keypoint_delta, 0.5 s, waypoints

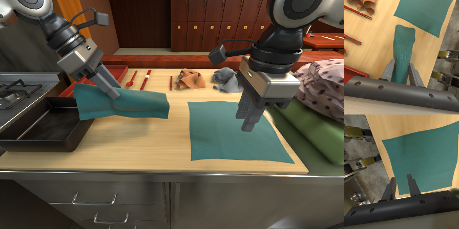R 160 215 239, 0 100 0, 3 0 100, 30. L -152 196 338, 46 88 9, 18 0 -98, 36. Base. Head 0 40. Camera 315, 0 64 77, 100 0 0

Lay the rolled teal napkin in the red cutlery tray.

R500500500 L469488510523488533507489519 B500500500
